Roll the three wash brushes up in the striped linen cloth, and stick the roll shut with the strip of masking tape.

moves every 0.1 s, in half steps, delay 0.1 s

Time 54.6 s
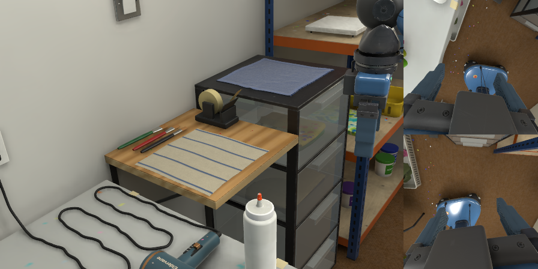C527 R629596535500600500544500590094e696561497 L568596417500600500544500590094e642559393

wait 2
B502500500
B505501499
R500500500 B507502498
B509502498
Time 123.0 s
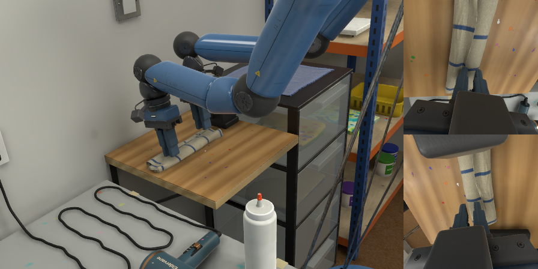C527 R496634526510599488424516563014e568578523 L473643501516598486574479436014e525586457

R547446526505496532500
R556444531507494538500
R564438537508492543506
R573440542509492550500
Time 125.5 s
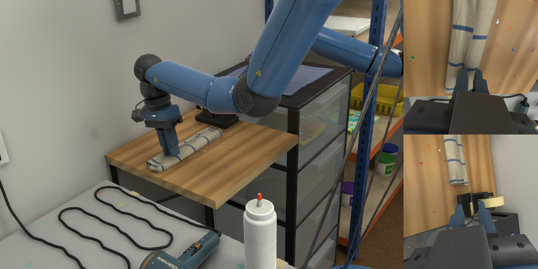C527 R522619546431572503438438549028e633595511 L473642501516598486574479436014e525586457

hold
hold
hold
hold
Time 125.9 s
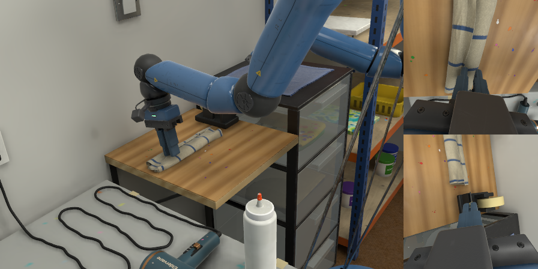C527 R522619546431572503438439549001e633595511 L473642501516598486574479436014e525586457

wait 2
R488498509488500484500
R476494519476500469500
R472490521473500462500
R473486520473500462500
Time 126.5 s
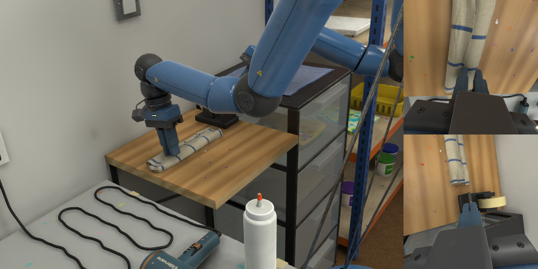C527 R519619548439579496432450554001e623595516 L474642500515598486574479436014e525586457

R481468515478498470500
R493454505484498480500
R512468477496500495500
R524488447508502511500
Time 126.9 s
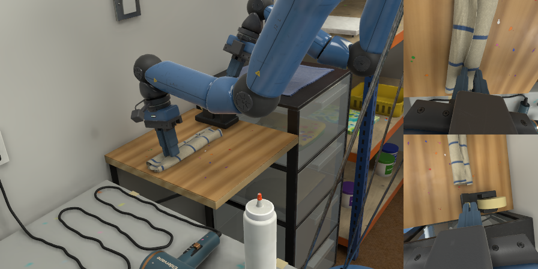C527 R515614551457588482424474559001e604593527 L473643501516598486574479436014e525586457

R527516421516504520500
R512534411520504527500
R475542416522502530500
R434540428523502529500
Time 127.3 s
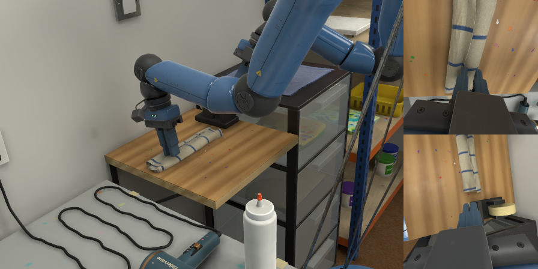C527 R519615536446584491429461558001e620595517 L473642501516598486574479436014e525586457

R404536446521504525500
R388532459518504521500
R394526465514502517500
R407522465510502515500
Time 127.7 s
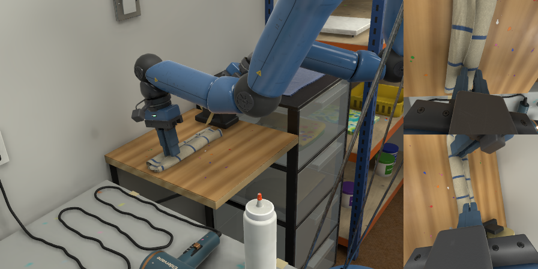C527 R501623523432573506439439551001e619595517 L473642501516598486574479436014e525586457

R430520466
R451516469503500504500
R473508483
R491502495
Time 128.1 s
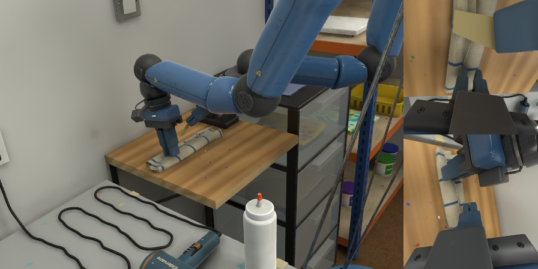C527 R485628516427568510444433549001e607594516 L473642501516598486574479436014e525586457

hold
R500500500
R500502500
R499516502
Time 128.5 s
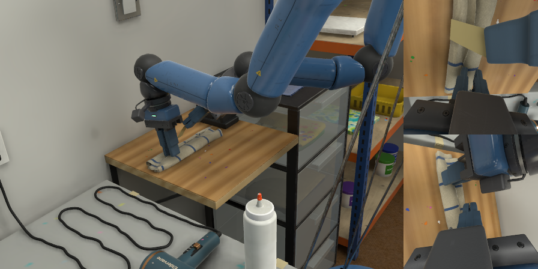C527 R484628515427568510444433548001e606594515 L473642501516598486574479436014e525586457

R500530500
R504530497
R508526493
R512522491
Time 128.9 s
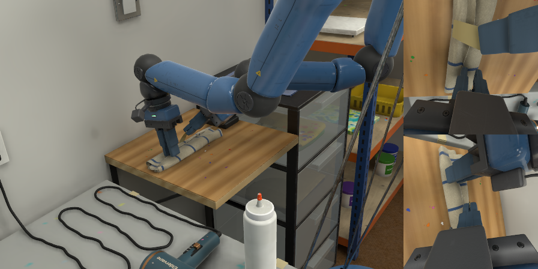C527 R484634515427568510444433549001e606594515 L473642501516598486574479436014e525586457

R512520491
R512520491
R509522491 L502498501500500500497
R506524494 L506492510
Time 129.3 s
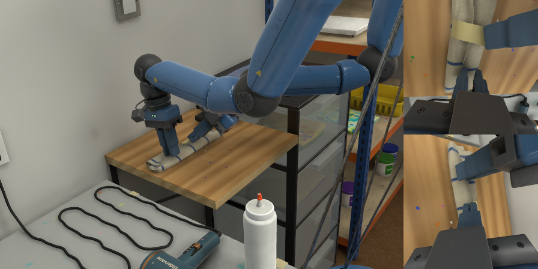C527 R486638513427568510444433548001e608594515 L473642501516598486574479436014e525586457

R504522497 L511484522500500500495
R503514499 L514486533
L519494540
L522498544498500499500
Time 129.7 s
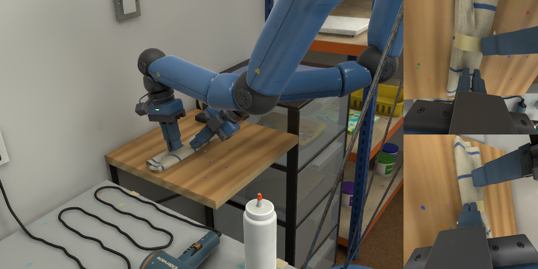C527 R487643512427568510444433548001e609595515 L476640506515598486574479436008e525586459

L523498542499500497492
L519500540
L516506534
L510516519500500500500
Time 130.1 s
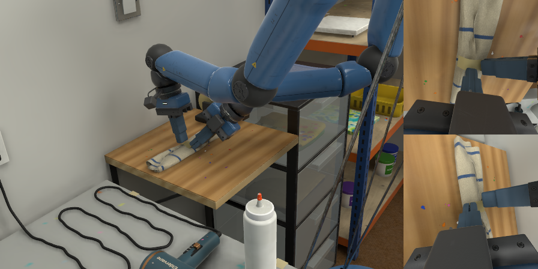C527 R487643512427568510444433548001e609595515 L480640515517598486574478436000e525584464

L503522506
L501522503
L500516500500500500500
L500510500
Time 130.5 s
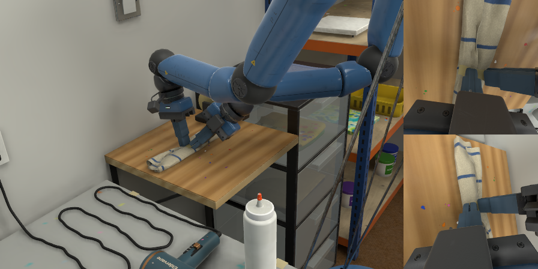C527 R487643512427568510444433548001e609595515 L481645517517598485574478436000e525583466

hold
hold
hold
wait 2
R500500500500500500517
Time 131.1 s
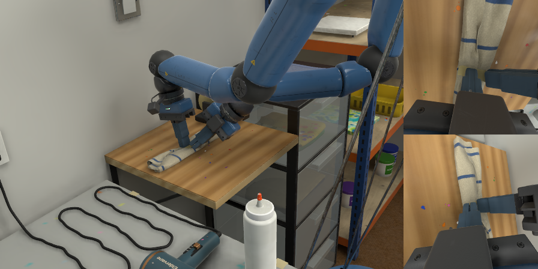C527 R487643512427568510444433548001e609595515 L481645517517598485574478436000e525583466

hold
hold
R500498500
hold
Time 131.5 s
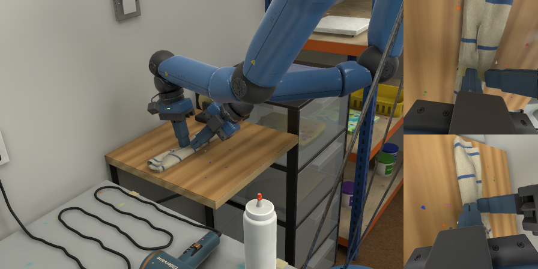C527 R487643512427568510444433548001e609595515 L481645517517598485574478436000e525583466

hold
hold
R505504496
R511506492
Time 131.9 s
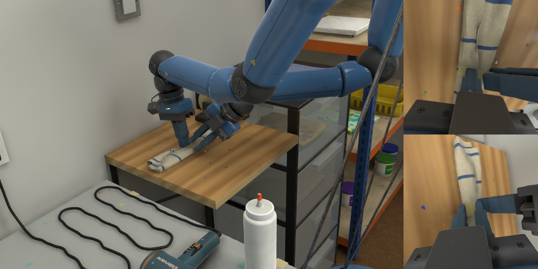C527 R487643512427568510444433548018e609595515 L481645517517598485574478436000e525583466

R513504489
R514500487
R517500486
R520496488
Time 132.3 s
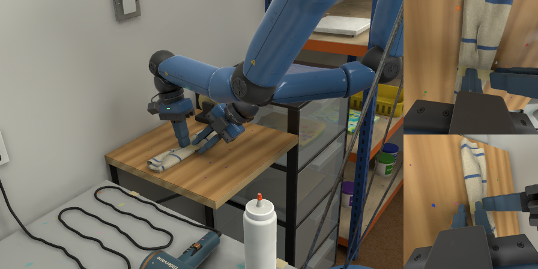C527 R490643510427568510444433548018e611595515 L481645517517598485574478436000e525583466

R529476502
R540458519500500500510 L501500498
R552448530 L504490497504500505500
R564450537500500500522 L508478493509500512500
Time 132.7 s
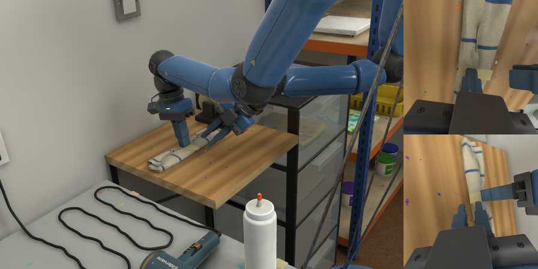C527 R498637511427568510444433548018e618595516 L481645517516598486574478436000e525583466

R571450541 L516482488518500521500
R569454540 L521492482525500529500
R544470524 L518502483522500526500
L513510489516500518500
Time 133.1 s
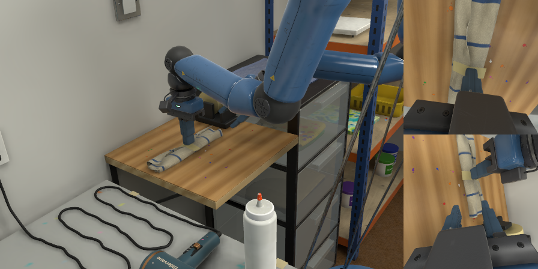C527 R513627519427568509444433549040e633595517 L485642514499600500576501435000e535590455

L505518496509500509500
L498520499
L497514501
L500504500
